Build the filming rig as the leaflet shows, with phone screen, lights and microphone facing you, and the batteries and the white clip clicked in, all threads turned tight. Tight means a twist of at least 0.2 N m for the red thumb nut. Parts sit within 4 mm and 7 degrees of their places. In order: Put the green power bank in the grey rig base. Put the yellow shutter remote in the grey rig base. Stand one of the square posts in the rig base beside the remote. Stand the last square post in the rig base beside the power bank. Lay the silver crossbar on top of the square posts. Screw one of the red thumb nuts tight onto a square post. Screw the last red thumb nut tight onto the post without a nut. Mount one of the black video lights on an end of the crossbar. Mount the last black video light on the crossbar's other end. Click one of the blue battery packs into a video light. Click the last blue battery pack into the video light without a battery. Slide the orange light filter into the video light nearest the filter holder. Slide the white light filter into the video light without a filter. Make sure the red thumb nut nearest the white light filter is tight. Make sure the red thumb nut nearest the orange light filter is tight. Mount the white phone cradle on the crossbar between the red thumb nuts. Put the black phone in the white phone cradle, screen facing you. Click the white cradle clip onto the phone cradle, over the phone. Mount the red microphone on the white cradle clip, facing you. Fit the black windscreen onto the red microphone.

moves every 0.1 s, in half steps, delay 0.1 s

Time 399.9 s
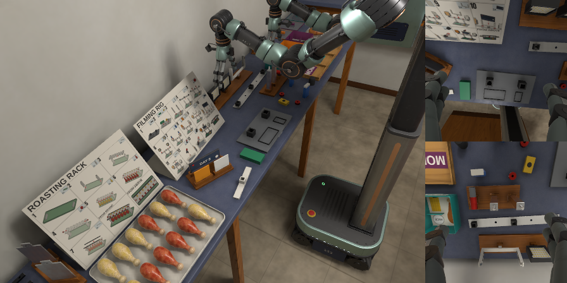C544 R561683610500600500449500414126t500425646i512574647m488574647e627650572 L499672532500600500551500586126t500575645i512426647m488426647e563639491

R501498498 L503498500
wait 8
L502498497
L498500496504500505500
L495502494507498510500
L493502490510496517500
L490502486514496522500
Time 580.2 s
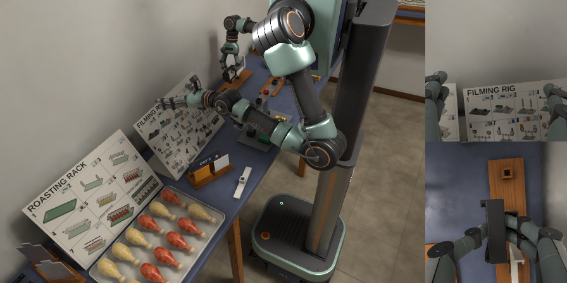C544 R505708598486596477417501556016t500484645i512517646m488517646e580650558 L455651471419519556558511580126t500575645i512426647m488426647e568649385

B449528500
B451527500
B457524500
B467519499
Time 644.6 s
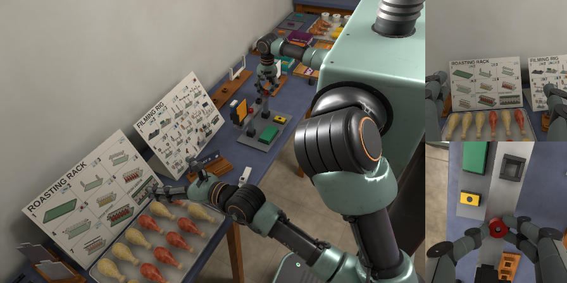C544 R543705543500600500405500533014t500485644i512516646m488515645e600642487 L459651380420518556559511580126t500575645i512426647m488426647e569650299

Ri500470485
R502496497501502498500
R501496496501518498500
R500496497500536500500
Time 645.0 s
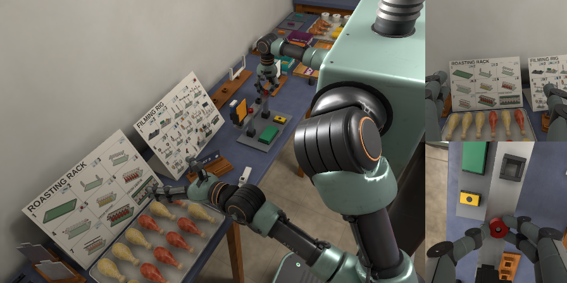C544 R544705543500600500406500535014t500485644i512516646m488515646e600642486 L459651380420518556559511580126t500575645i512426647m488426647e569650299

R500496497500546500500
R502496497500544500500
R502496497500528500500
hold
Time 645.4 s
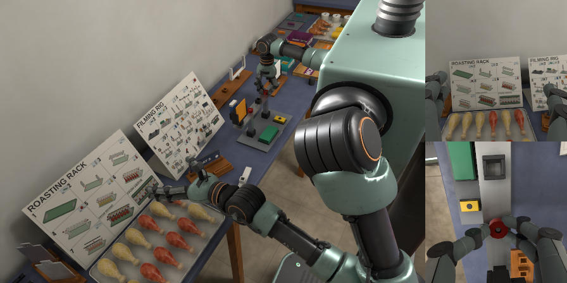C544 R543705543500600500421500561013t500485644i512515646m488516646e600642486 L459651380420518556559511580126t500575645i512426647m488426647e569650299

hold
R501496498500518500500i500472486m500471485
R501496498500534500500
R501496498500540500500
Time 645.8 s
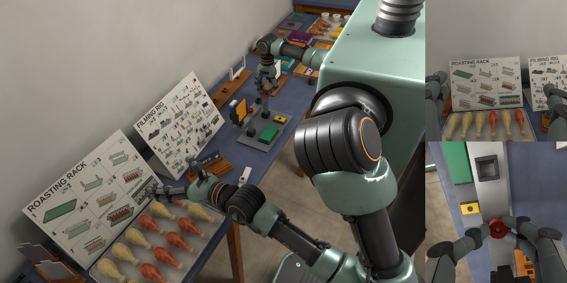C544 R543705542500600500427500568013t500485644i512515646m488516646e600642486 L459651380420518556559511580126t500575645i512426647m488426647e569650299

R501496498500538500500
R501496498500526500500
hold
hold
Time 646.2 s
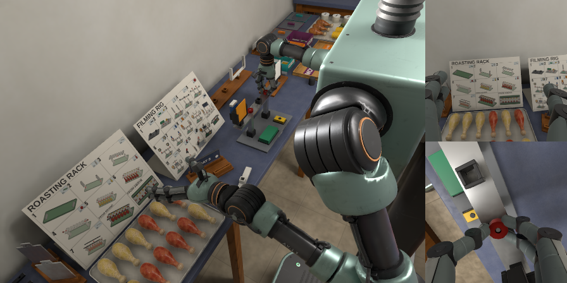C544 R543705542500600500443500582013t500485644i512515646m488516646e600642486 L459651380420518556559511580126t500575645i512426647m488426647e569650299

Rt500526486i500479490m500477489
R501496498t500509496i500492497m500492497
Rt500499500i500501500m500501500
Rt500498500i500502500m500502500
Rt500498500i500503500m500503500
R501496498t500497500i500504500m500503500
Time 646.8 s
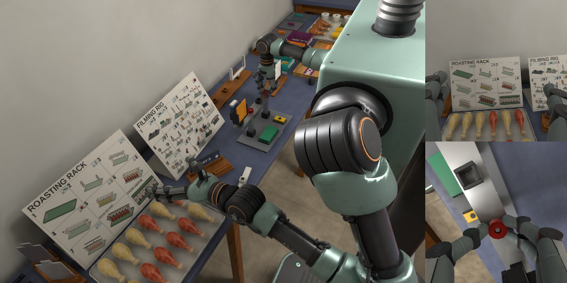C544 R543704542500600500443500582019t500481644i512517646m488518646e600642486 L459651380420518557559511580126t500575645i512426647m488426647e569650299

R501482498t500493500i500508500m500506500
R499468494t500492501i500508500
R487462481502496501500t500496501i500505500m500504500
R472464463502492501500t500498501i500503500m500503500
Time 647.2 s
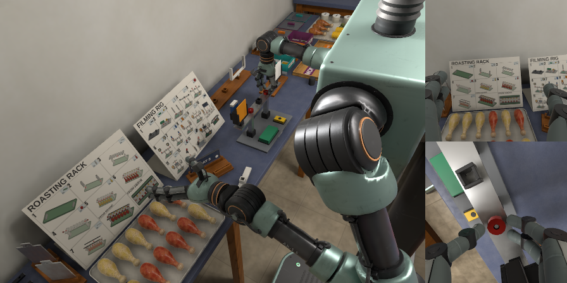C544 R543700542500600501443499582033t500474645i512525646m488524646e601642487 L459651380420518557559511580126t500575645i512426647m488426647e569650299

R459472444501490498500
R450482428501490498500t500499500
R449490420498492499500
R453494418498494499500
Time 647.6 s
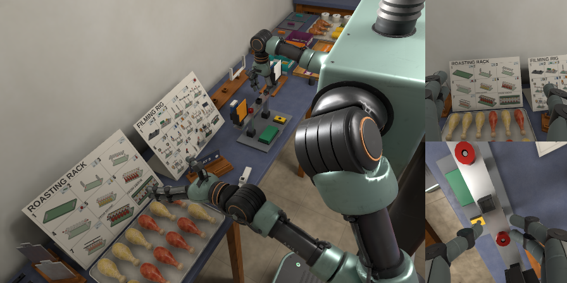C544 R533695530500600502438499578036t500473645i512526646m488526646e596647480 L459651380419518556559511580126t500575645i512426647m488426647e569650299

R460496425498496499500
R466498434
R473500449499498502500
R481502462
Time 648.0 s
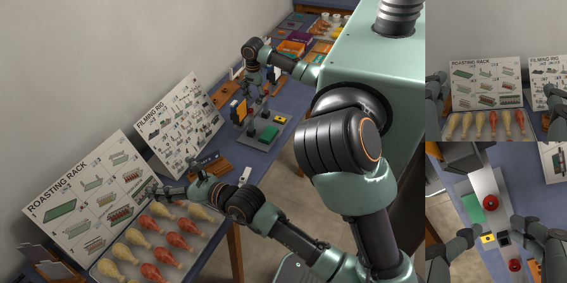C544 R525695515500600501436500577037t500473645i512527646m488526646e590652471 L459651380419518556559511580126t500575645i512426647m488426647e569650299

R492502480500498500500
hold
hold
hold
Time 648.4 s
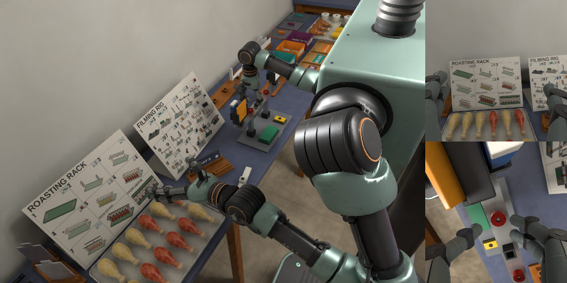C544 R523696511500600501435500576037t500473645i512527646m488526646e589653469 L459651380420518556559511580126t500575645i512426647m488426647e569650299

hold
R500510500
R500522500500498500500
R500530500
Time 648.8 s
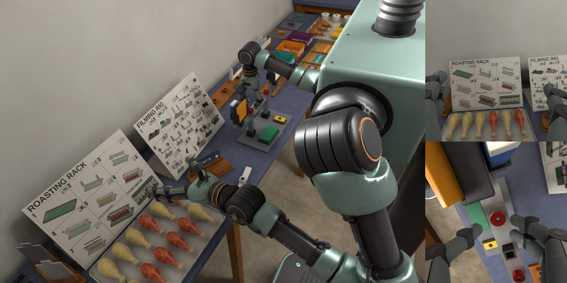C544 R523697511500600500435500576037t500473645i512527646m488526646e588653468 L459651380420518556559511580126t500575645i512426647m488426647e569650299

R500530500499498502500t500504500i500497500m500496500
R501524498t500511500i500489500m500488500
R502518497500500500500t500511500
R502508497t500510500i500489500m500490500
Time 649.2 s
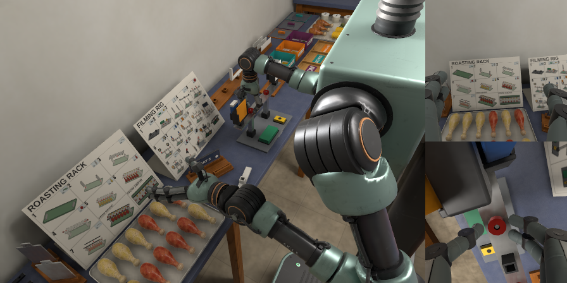C544 R523704511500600500434500575024t500479645i512521646m488520647e588653467 L459651380420518556559511580126t500575645i512426647m488426647e569650299

Rt500508497i500495498m500494498
Rt500521489i500485493m500483492
Rt500533479i500475487m500473486
Rt500528483i500478490m500477488
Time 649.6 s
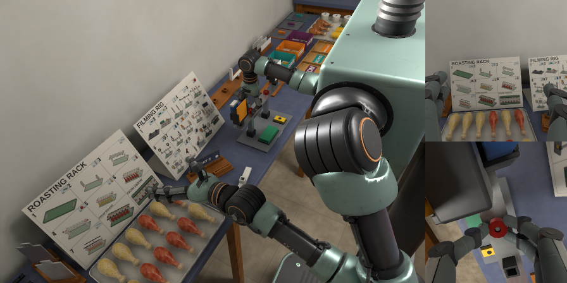C544 R523704511500600500434500575015t500484645i512516646m488516646e588653467 L459651380420518557559511580126t500575645i512426647m488426647e569650299

Rt500523487i500482492m500480491
Rt500523488
R501496498500504500500
R501496498500520500500
R500496500500536500500
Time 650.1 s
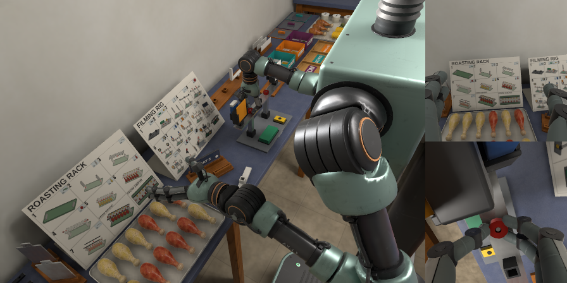C544 R523704511500600500436500577014t500485644i512516645m488516646e588653467 L459651380420518556559511580126t500575645i512426647m488426647e569650299

R500496500500546500500t500527485i500479491m500477489
R501498498500544500500t500530482i500477489m500474487
R503498500500530500500t500533479i500474487m500471485
hold
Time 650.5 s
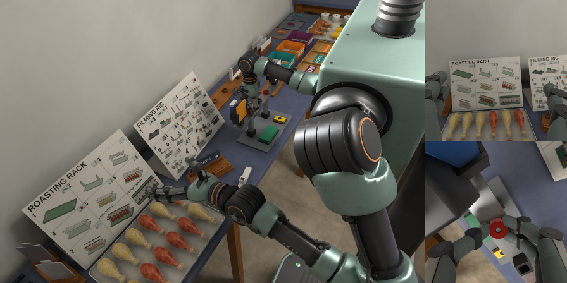C544 R522704511500600500461500592014t500485644i512516645m488516646e588653467 L459651380420518556559511580126t500575645i512426647m488426647e569650299

hold
R501496498t500526486i500481492m500477490
Rt500509496i500493497m500492497
Rt500499500i500501500m500501500
R501498498t500498500i500502500m500502500
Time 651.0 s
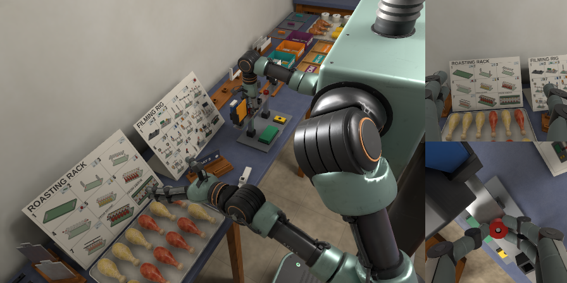C544 R522704511500600500463500593017t500483644i512516645m488518646e588653467 L459651380420518556559511580126t500575645i512426647m488426647e569650299

Rt500498500i500503500m500503500
R501496498t500497500i500504500m500503500
R501482498t500493500i500507500m500506500
R502466501t500496501i500504501m500502500
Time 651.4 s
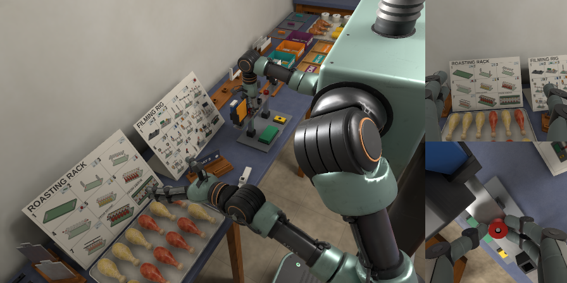C544 R522703511500600500464500593026t500478644i512521645m488522646e588653467 L459651380420518557559511580126t500575645i512426647m488426647e569650299

R495460514500494503500i500501501
R488466524501490506500
R492480519501494506500
R498492506
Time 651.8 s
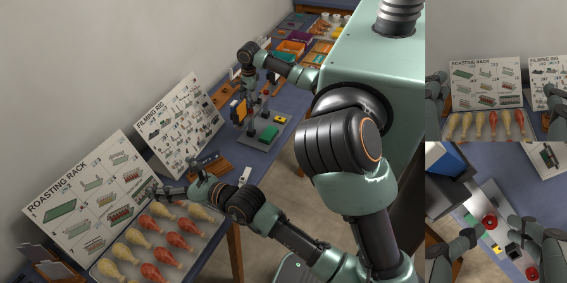C544 R520697515497600500460499591029t500476645i512522646m488523646e587651471 L459651380420518557559511580126t500575645i512426647m488426647e569650299

Ri500501500
hold
hold
B503494500
B509483500
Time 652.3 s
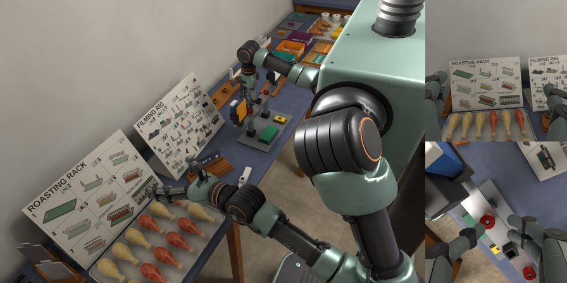C544 R520696515497600500460498591029t500476645i512523646m488523646e587651472 L459651380420518557559511580126t500575645i512426647m488426647e569650300

B515470500
B520458500
B524450500
B526446500
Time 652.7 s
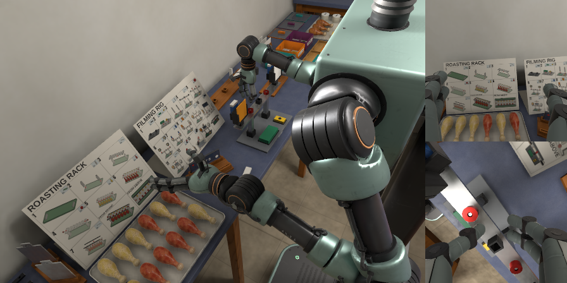C544 R521696529497600501460498591029t500476645i512523646m488523646e589651490 L460651394420518557559511580126t500575645i512426647m488426647e571650318

B528443500
B527445500
B524450500
B521457500
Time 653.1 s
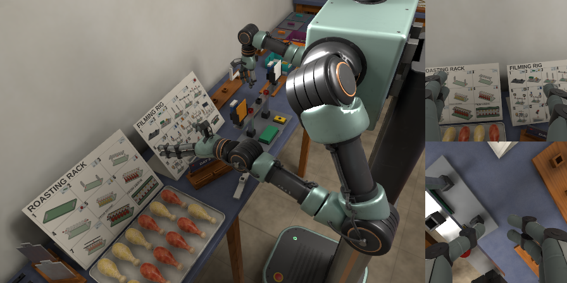C544 R524697558497600500460499591029t500476645i512523646m488523646e591651516 L463651423420518556559511580126t500575645i512426647m488426647e573650344

B517465500
R502496494 B512476500
B506488500
B504494500
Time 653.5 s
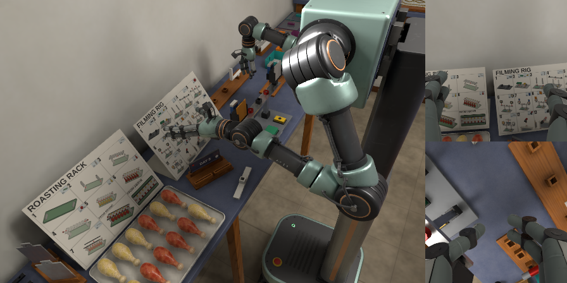C544 R525697573497600500460499591029t500476645i512523646m488523646e592651528 L464650439419518556559511580126t500575645i512426647m488426647e574649356

B507489500
B515478500
B523467500
B529457500
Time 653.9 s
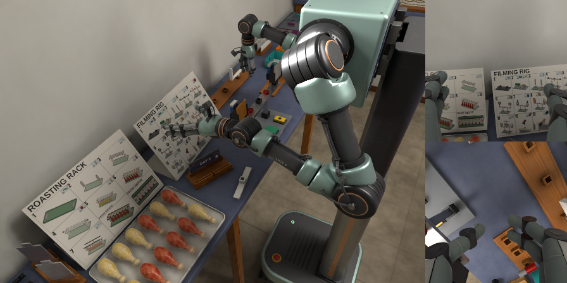C544 R524695577497600502460497591029t500476645i512523646m488523646e591651538 L463651442420518557559510580126t500575645i512426647m488426647e573650366

B533450500
B535447499
B536447499
B534450500
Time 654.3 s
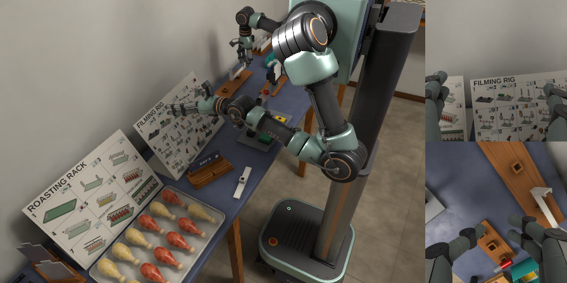C544 R523697607497600500460499592029t500476645i512523646m488523646e590651565 L462651472420518557559511580126t500575645i512426647m488426647e571650393

B532454500
B529457500
B523466500
B517475500
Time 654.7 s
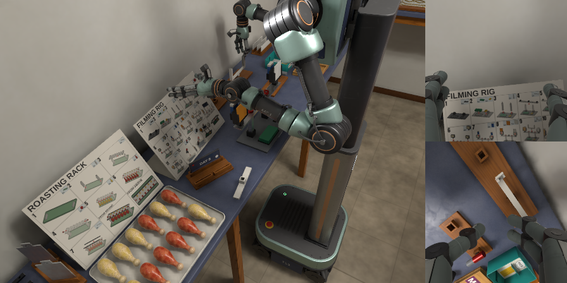C544 R522697629497600500460499592029t500476645i512523646m488523646e589651587 L461651495420518557559511580126t500575645i512426647m488426647e570650415

B509487500
hold
hold
hold
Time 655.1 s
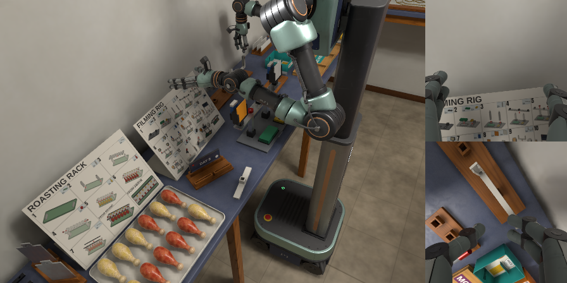C544 R521697636497600500460499592029t500476645i512523646m488523646e589651591 L460651502420518556559511580126t500575645i512426647m488426647e570649419

hold
hold
hold
hold
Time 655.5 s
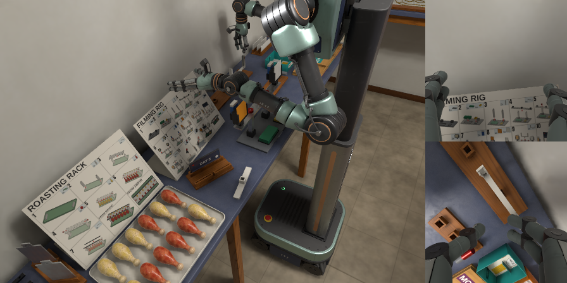C544 R521696635497600500460498591029t500476645i512523646m488523646e588651591 L460651500420518557559511580126t500575645i512426647m488426647e570650419

hold
hold
hold
R494522498500486500500
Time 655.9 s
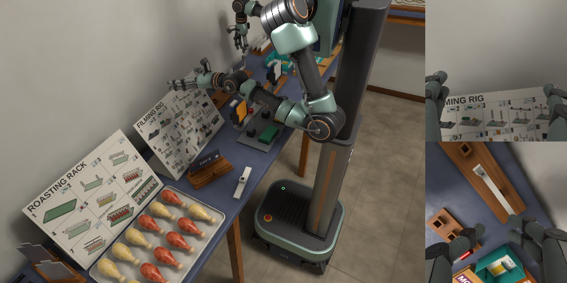C544 R521696635497600500460498592029t500476645i512523646m488523646e588651591 L460651501420518557559511580126t500575645i512426647m488426647e570650419

R484550501500470497500
R477572501500456497500
R474582499501450498500
R480584498501450498500
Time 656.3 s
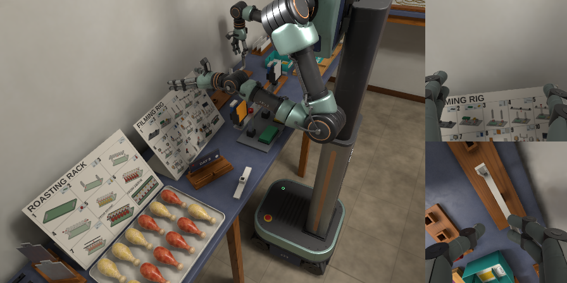C544 R518709636499600499439500579029t500476645i512523646m488523646e582651589 L460651501420518557559511580126t500575645i512426647m488426647e570650419

R485572497503454500500
R491558499503462500500
R497540500503474500500
R500520500500486500500
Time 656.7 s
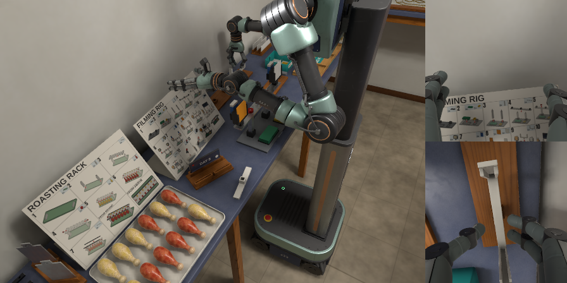C544 R514723635500600500418500557029t500476645i512523646m488523646e576649588 L460651501420518557559511580126t500575645i512426647m488426647e570650419

hold
hold
R501498498502500501500
hold
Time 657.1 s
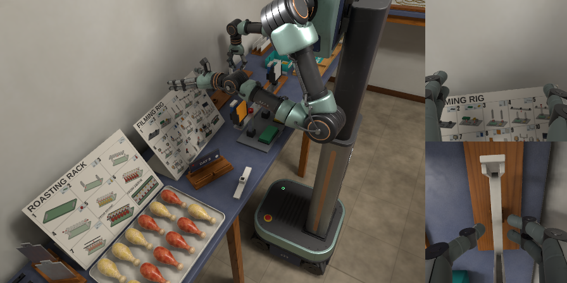C544 R514725635500600500415500553029t500476645i512523646m488523646e576649588 L460651501420518557559511580126t500575645i512426647m488426647e570650419

hold
R502510501
R500522503
R500528503
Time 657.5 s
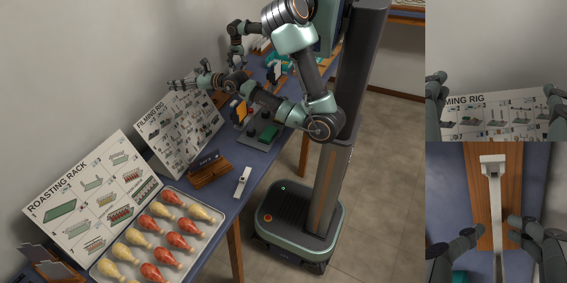C544 R514727636500600500415500553029t500476645i512523646m488523646e575648588 L460651501420518557559511580126t500575645i512426647m488426647e570650419

R500528500500500500500t500504500i500496500m500497500
R501524498t500511500i500488500m500489500
R501514498t500505498i500496499m500496499
Rt500502500i500498500m500498500
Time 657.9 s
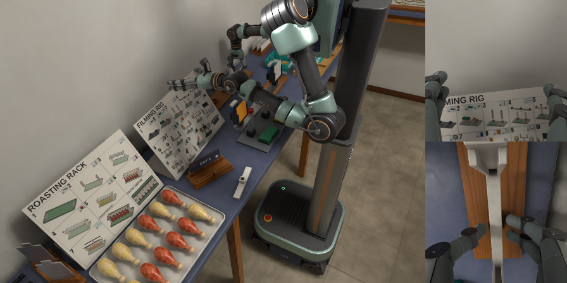C544 R514733636500600500415500553017t500483645i512517647m488517646e572647589 L460651501420518557559511580126t500575645i512426647m488426647e570650419

R503500500i500495500m500496500
Rt500498501i500496501m500497501
Ri500495500m500496500
Rt500507498i500497499m500497499
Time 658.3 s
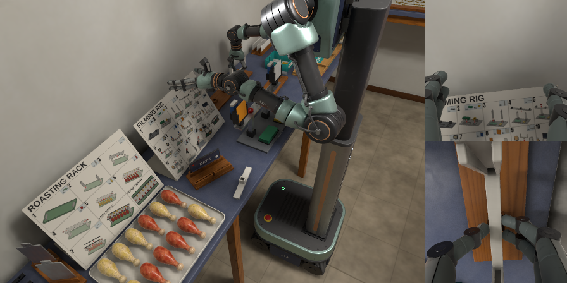C544 R514733636500600500415500553016t500481646i512514647m488515647e572647589 L460651501420518557559511580126t500575645i512426647m488426647e570650419

Rt500516494i500491496m500491496
Rt500524489i500485493m500485493
Ri500484492m500484492
Rt500522490i500482492m500483493
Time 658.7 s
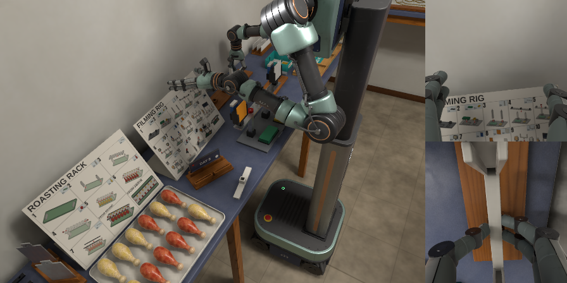C544 R514733636500600500415500553011t500485645i512513647m488514646e572647589 L460651501420518557559511580126t500575645i512426647m488426647e570650419

hold
Rm500483493
hold
R501496498
